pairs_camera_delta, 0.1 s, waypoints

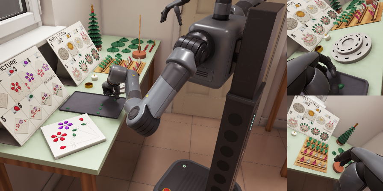R 160 -427 1454, -3 87 50, -83 -30 47, 96, tips 17 -13 122, 29 106 123, 6 107 125, -18 107 121. L -153 8 1308, 8 81 58, 61 42 -67, 6, tips 17 -31 107, 25 -62 109, 6 -44 75, -13 -40 66. Camera 1455, 3 -86 -50

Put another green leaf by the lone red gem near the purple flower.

R: position x=-1 y=+1 z=+0 rotation rx=+0.5 ry=-0.1 rz=-0.1 thumb thumb_x=+0 thumb_y=+0 thumb_z=+0 | L: position x=+0 y=+1 z=+0 rotation rx=+0.1 ry=+0.0 rz=+0.2 grip=-1 thumb thumb_x=+0 thumb_y=-1 thumb_z=+0 index index_x=+0 index_y=+0 index_z=-1 middle middle_x=+0 middle_y=+0 middle_z=+0 ring ring_x=+0 ring_y=+0 ring_z=-1
